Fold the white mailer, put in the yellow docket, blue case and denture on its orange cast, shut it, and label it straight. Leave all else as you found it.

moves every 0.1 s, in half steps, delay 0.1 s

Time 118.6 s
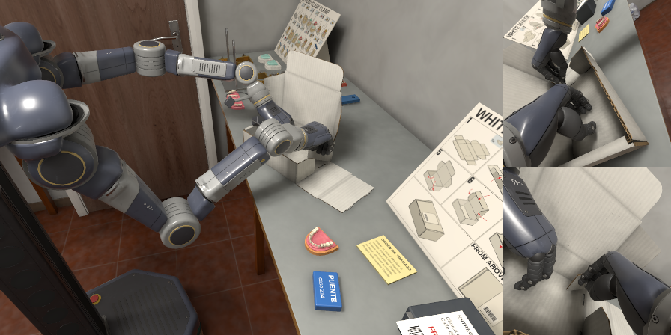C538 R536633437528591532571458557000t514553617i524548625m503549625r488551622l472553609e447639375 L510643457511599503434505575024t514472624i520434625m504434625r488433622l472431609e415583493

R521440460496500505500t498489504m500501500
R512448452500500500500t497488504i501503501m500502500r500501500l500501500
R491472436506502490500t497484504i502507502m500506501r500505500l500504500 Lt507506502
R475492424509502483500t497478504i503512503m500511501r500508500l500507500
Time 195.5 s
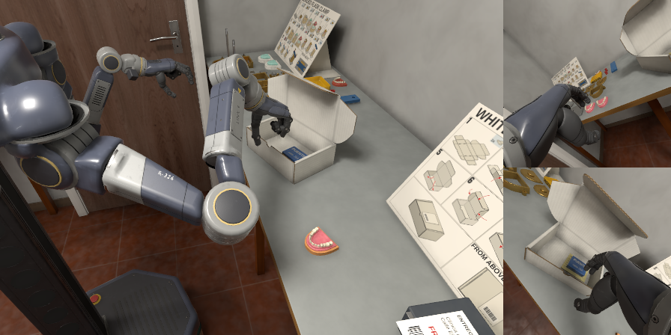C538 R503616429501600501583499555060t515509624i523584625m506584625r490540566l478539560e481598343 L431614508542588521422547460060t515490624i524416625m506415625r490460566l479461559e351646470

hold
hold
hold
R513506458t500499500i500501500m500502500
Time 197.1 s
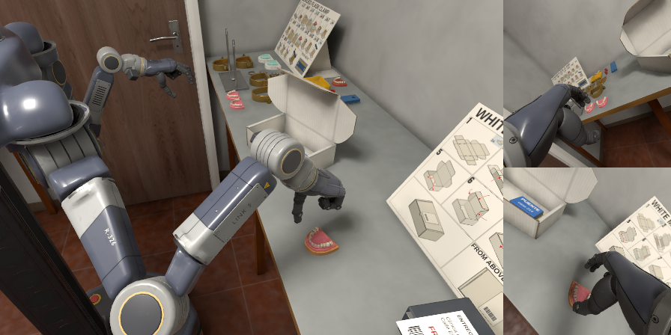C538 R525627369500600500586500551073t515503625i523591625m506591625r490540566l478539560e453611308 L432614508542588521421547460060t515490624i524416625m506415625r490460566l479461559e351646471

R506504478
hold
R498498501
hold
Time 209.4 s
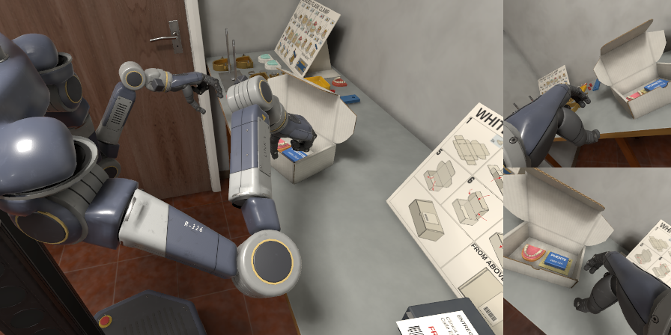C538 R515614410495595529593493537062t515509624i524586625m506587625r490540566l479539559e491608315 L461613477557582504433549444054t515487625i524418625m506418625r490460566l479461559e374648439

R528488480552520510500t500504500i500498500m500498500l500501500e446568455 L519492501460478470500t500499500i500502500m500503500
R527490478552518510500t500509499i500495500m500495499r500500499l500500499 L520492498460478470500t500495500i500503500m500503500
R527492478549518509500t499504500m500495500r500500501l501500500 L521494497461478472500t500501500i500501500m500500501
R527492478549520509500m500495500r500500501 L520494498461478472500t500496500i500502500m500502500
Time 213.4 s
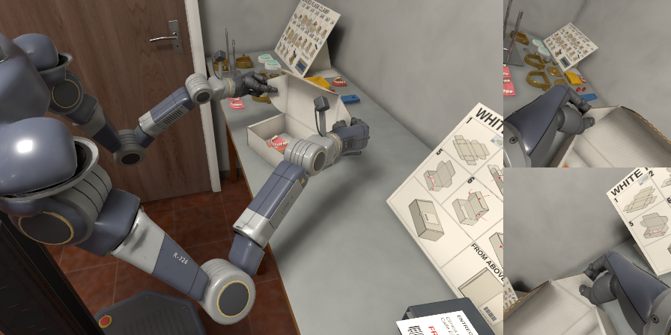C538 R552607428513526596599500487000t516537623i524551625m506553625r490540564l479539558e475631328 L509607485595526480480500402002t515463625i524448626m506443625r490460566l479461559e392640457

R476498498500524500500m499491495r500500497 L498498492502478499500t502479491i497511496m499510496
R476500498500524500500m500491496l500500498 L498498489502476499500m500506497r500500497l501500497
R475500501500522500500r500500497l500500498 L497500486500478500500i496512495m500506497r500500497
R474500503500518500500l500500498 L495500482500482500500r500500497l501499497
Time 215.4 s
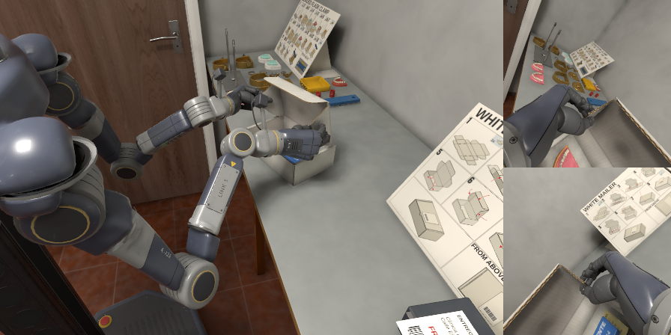C538 R533611427550525583586500449001t515538623i523554626m506554625r490543556l478542551e456643339 L503611472596525513514500401000t515461624i524446627m506446625r490457556l478458551e394645442

R479528500 L491528480
R482530501 L492530482
R485530502t502515494i498487495 L493530483
R486530503 L495530487
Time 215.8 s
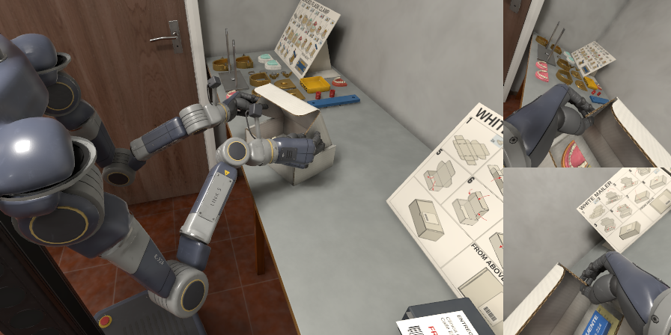C538 R530615424550525583586499449001t514538623i524554626m506554625r490543556l478542551e451645336 L500615470596525513513500401000t515461624i524445627m506446624r490457556l478458551e389647438

R490522506 L498524489
hold
hold
hold
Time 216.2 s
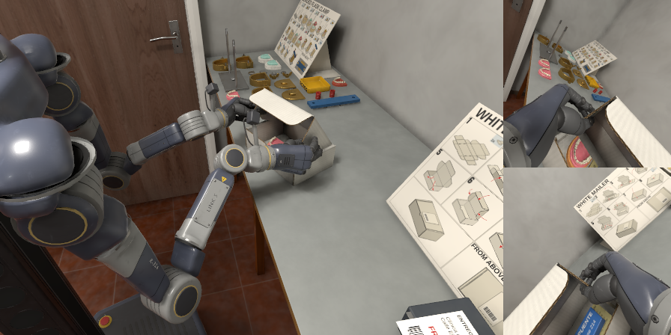C538 R529618423550525583586500449001t515538623i526554626m506553625r490543556l478542551e449646336 L499618469596524513514501401001t515461624i524445627m506446624r490457556l478458551e388648437

R498500513493496508500 L509502495493506508500
R498494517490496515500 L514496492490506515500
L514498488e525490523
R492506514498494501500 L512508481499506503500
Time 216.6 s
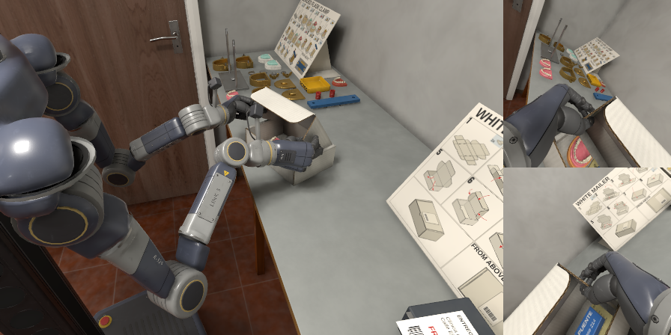C538 R530617424548530582586503449001t515537623i526554626m506553625r490543556l478542551e453644338 L500617469595530513514498401001t515461624i524445627m506446624r490457556l478458551e392646440

R487516510506494490500 L507518480507506492500t501483494m499510495
R485524506511496482500 L502524480512506484500
R485528506511494480500 L501528481512506481500
R486526508512494481500 L501528481511508482500
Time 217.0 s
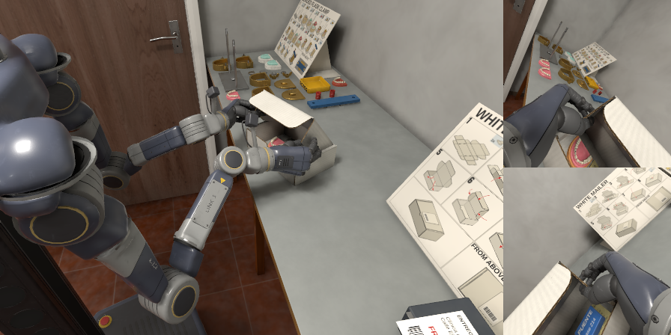C538 R529620424551519584586496448001t516537623i526554626m506553625r490543556l478542551e445647334 L499620468597519515515504401001t515461624i524445627m506446624r490457556l478458551e385648435

R487520510507494489500i495487494m500492496 L503522482506508490500
hold
hold
L508506486501508502500
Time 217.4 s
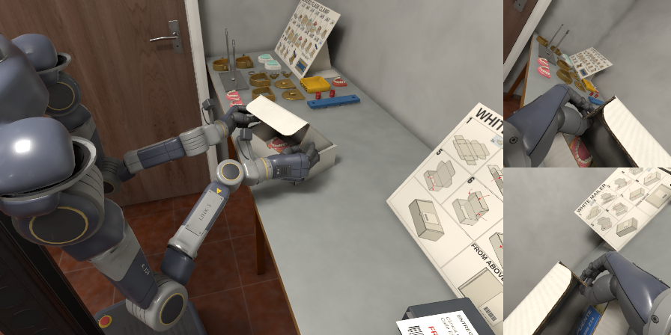C538 R528622423552513584585494448001t516537623i524554626m506553625r490543556l478542551e442648333 L499621468598513516515506401001t515461624i524445627m506445624r490457556l478458551e382649433

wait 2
Rt500512496i498489496m499494498
Rt500504499i499496499m500498499
Rt500499500i500501500m500501500
Rt500498500i499501500m500502500
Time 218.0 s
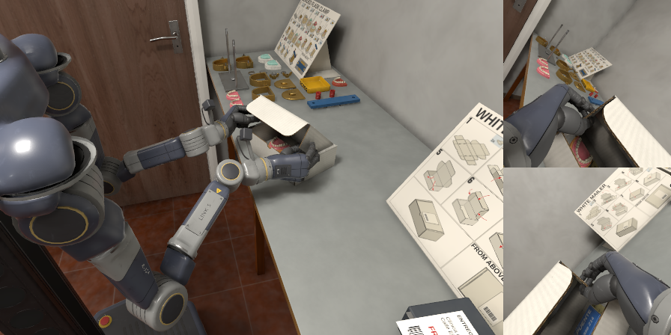C538 R528622424552513584585494448003t516536624i524556626m506554625r490543556l478542551e442648333 L499621468598513515515507401001t515461624i524445627m506445625r490457556l478458551e382649433

Rt500497500i499502500m500503500
Rt500497500i499502499m500504500 L506504487
Rt500492500i500512499m500510500r500498504l500500503
Rt499494500i500510498m500509500r500499504l501497506
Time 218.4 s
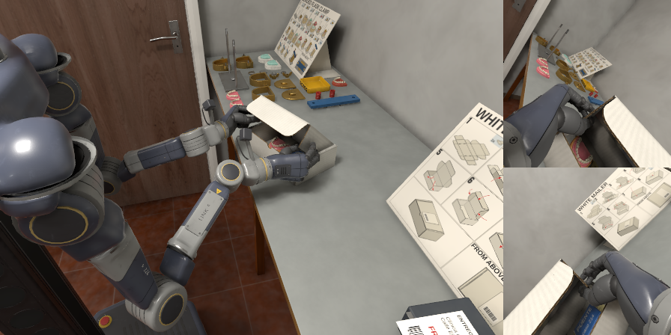C538 R527622424551514585586494450010t516533624i523560626m506557625r490543556l478542550e442648333 L499621468598513515515507401001t515461624i524444627m506445625r490457556l478458551e382649433

Rt499497500i500508498r500498507l501497509
Ri500501499m500502500r500500504l500498507
Ri501498501r500500503l500499506
Rr500500502l500499507
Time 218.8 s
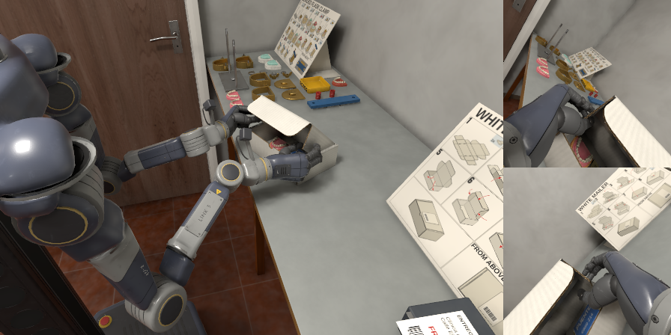C538 R527622424550514585586493450025t515528624i523569624m506566625r490541563l479540557e442648333 L499621468598513515515507401002t515461624i524444627m506445625r490457556l478458551e383649433

R497502506i500502500r500499503l500499505
R486500492t500499500i500499500m500501500
R471496477 Lt501484494m499512494
R458494467
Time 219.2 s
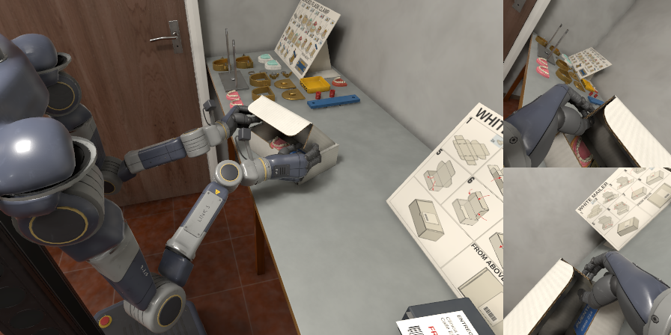C538 R525622422550514585587494450026t515527624i524569625m506568625r490540566l479538562e438649331 L500622467598513515514507401001t515461624i524445627m506446624r490457556l478458551e383649433

R449490460t500498501i499500500m500502500l500500499 Li496518493m500510495
R455484445
R469474435495496499500t500496500i500503500m500503500 Lt501483494i495515494m500506496
R488462447480490498500l500500499 Lt500481493i493513495
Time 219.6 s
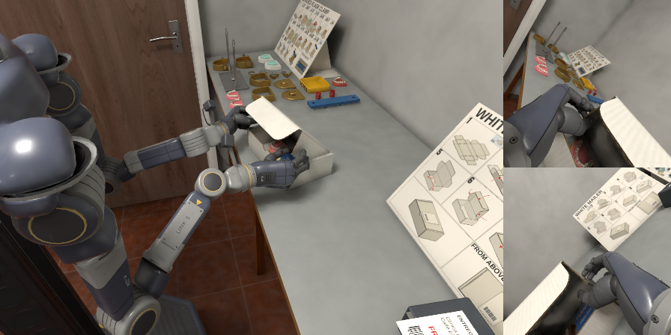C538 R516619412550515585587494451028t515525625i523569625m506569625r490540566l479538561e423650326 L500622466598513513512506401000t516463624i528448626m506450623r490457556l478458551e382649433

R501450469467482494500m500502500
R507448492457476493500t500497500i500502500m500503500l500501499 Li494515494m500505497
R508448502452474493500t500497500i500503500m500503500
R507448505452474493500t500496500i500503500m500503500e617484511
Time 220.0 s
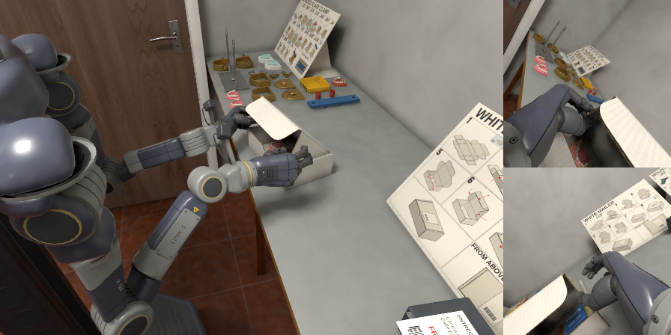C538 R516610406539535585592479467035t515522624i524572626m506573625r490540566l479539560e434649329 L500622466598513512512506401000t515462624i526448626m506449623r490457556l478458551e382649433

R506448506452474493500i500503500m500503500
R504454511452474493500t500497500i500503500m500503500
R501458522452472493500t500497500i500503500m500503500
R497464539452474493500t500497500i500503500m500503500
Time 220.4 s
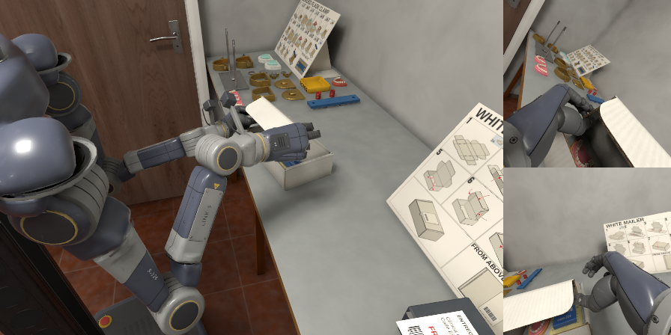C538 R517600408526562574594466496043t515518624i524576626m507576625r490540566l479539560e462640332 L500622466598513513512506401000t515462624i525448626m506449623r490457556l478458551e382649433

R491472553452474493500t500497500i500503500
R488480567452474493500t500497500i500503500m500503500
R486484572452474493500t500497500
R484484576452474493500t500496500i500503500m500503500e563408558
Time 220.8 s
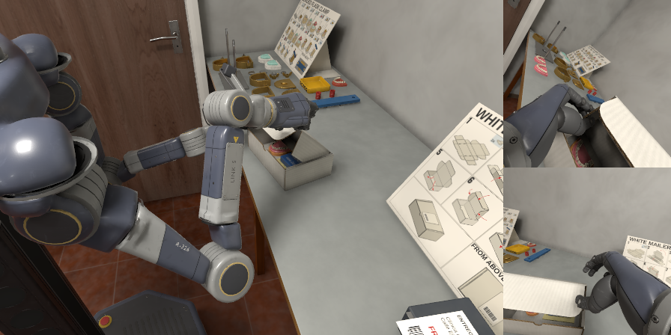C538 R515596420517585551590465527050t515514624i524580626m507580625r490540566l479539560e482623342 L500622466598513513512506401000t515462624i525448626m506449623r490457556l478458551e382649433

R483486579454474492500
R483486579454476492500t500497500i500504500m500503500
R483488574457476493500
R489490545472484495500
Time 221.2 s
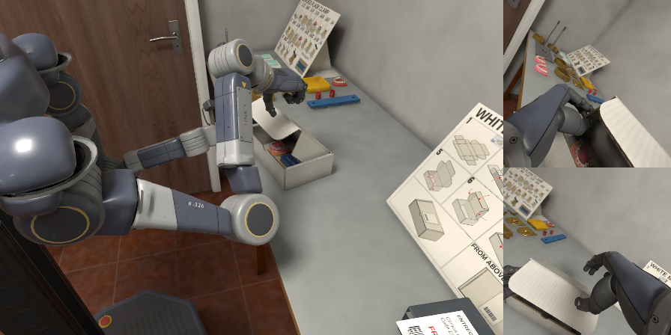C538 R511594436516597520580476555057t514510624i524583626m507583625r490540566l479539560e489603357 L500622466598513512512506401000t515462624i525448626m506449623r490457556l478458551e382649433

R496496514 Lt501481493m500504498
hold
R499498498502500499500
R496500498
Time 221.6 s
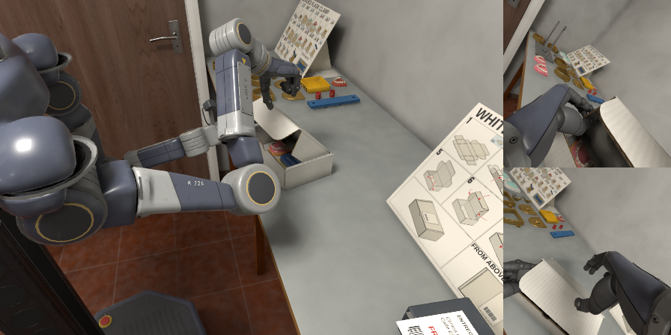C538 R511593440516598513577480560059t514510624i524584626m507584625r490540566l479539560e489601359 L500622466598513512512506401000t515462624i525448626m506449623r490457556l478458551e382649433

R491510492502510499500
R484522484500522500500
R484530484500522500500
R489530488500516500500
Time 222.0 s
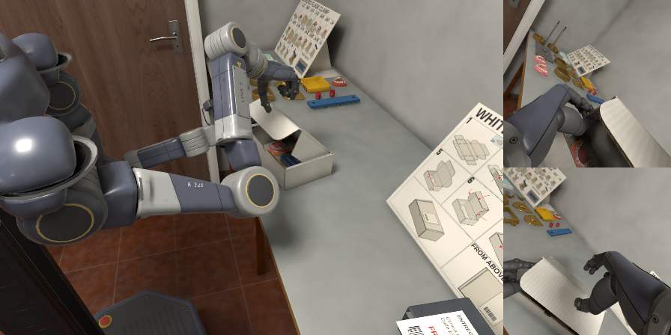C538 R508596438518598511583479552059t514510624i524585626m507584625r490540566l479539560e488604360 L500622466598513512512506401000t515462624i525448626m507449623r490457556l478458551e382649433

R496530493500510500500
R502530499
R505532501e499514487
R508530502t501500500i500499500
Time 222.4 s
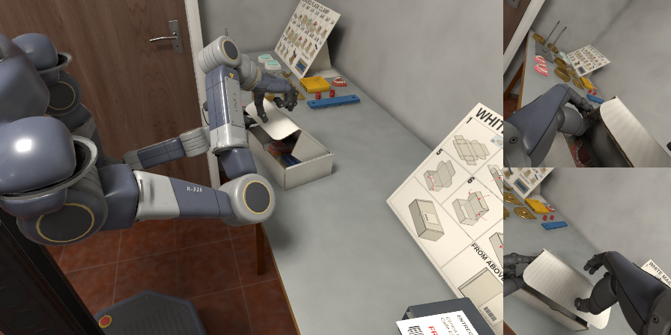C538 R508602437518598510586479547059t514510624i524585626m507584625r490540566l479539560e487607359 L500622466598513512512506401000t515462624i525448626m507449623r490457556l478458551e382649433

R511530503
R513530506498500501500t500502500i500497500m500498500
R515530505498500504500t500505500i500499500l500500499
R515528505499500505500t500509500i500498500m500496500r500500498l500500498 Lt501485494i495513495m499503499
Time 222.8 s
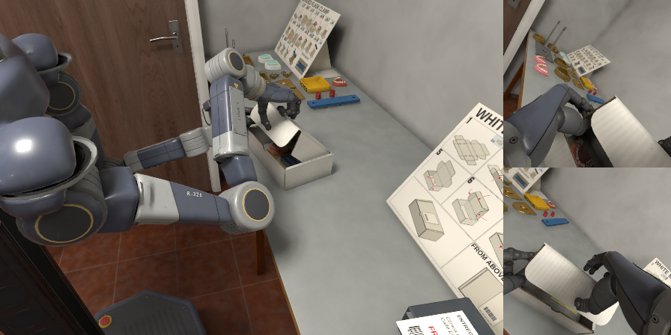C538 R510609438518598509586480547058t515510624i524583626m507583625r490540566l479539560e486610357 L500622466598513512512506401000t515462624i525448626m507449623r490457556l478458551e382649433

R509518504t500501501i500499500m500499500r499500500l501500500 Lt500494498i498505498m500501499
Rr500500502 Lt500501500i500499500m500499500
Rm500501500l500500501 Lt501502500i501498500m501498500
R502506499t501501500i500499500r500500503 Lt501503500i500497500m500497500
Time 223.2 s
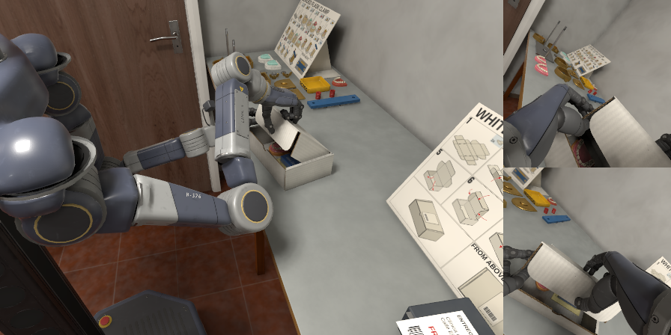C538 R512612439516598509586482547056t514511625i524582626m507581625r490540564l479539559e486610357 L500622466598514512512506401002t514464624i525446627m506448623r490457556l478458551e382649433

Rt501500500m500499500 Lt501504500i500496500m500496500
Rt501506500i500497500m500496500r500501501l500500499 Lt501511500i500487499m500488501r500500503l500500502
Rt501508499r500501499l501500498 Lt501512500i499488499m500489502r500501504l500501503
Rr500501498l501500497 Lt501511500i499492500r500504505l501503504
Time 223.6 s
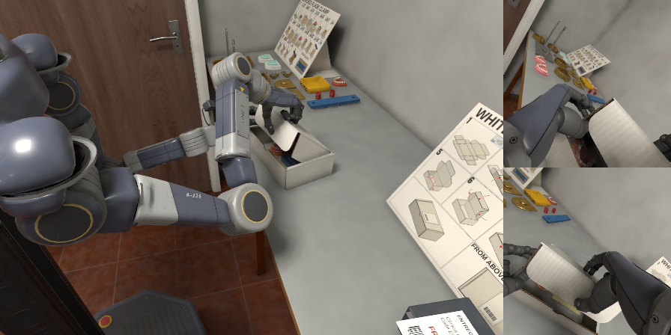C538 R512612439516598509586482547056t515510625i524582626m507581625r490540565l478539559e486610357 L500622466598514512512507401017t514470624i525438626m507439624r490457558l478458552e382649433

Rr500500497 Lt501508500i499498500m500497501r500502505l501502505
Rl500501498 Lt502506500r500500504l500500503
Rr500501497l500501498 Lr500499503l500500503
Rt501506500l500501498 L498498497t502499500m500498500r500500503l500500503
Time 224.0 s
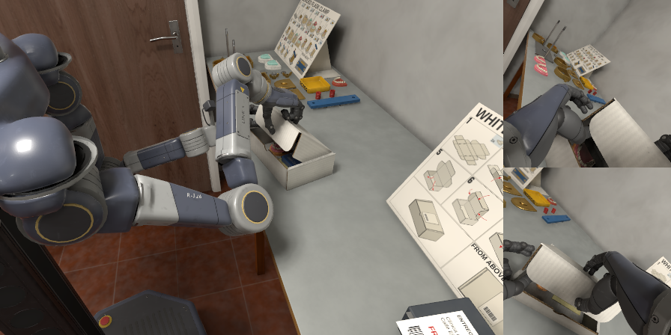C538 R513612439516598509586482547056t514510624i524582626m507581625r490540562l479540556e486611356 L500622466598514512511507401030t514478624i524433626m507434625r490460563l479460557e382649433

Rt501504500m500498499r500501498 L484496496t502495500i500501500m499500500r500501502l501501502
Rt502503501i500499500 L467492494t502489499i499504499m499503499r500500499l500500499
Rt502502500r500500501 L455492489t502484497i499507498m500507498r500500497l501500497
Rm499499500l501499501 L448494481t502486497i499506498m500506498r500500498l501500498
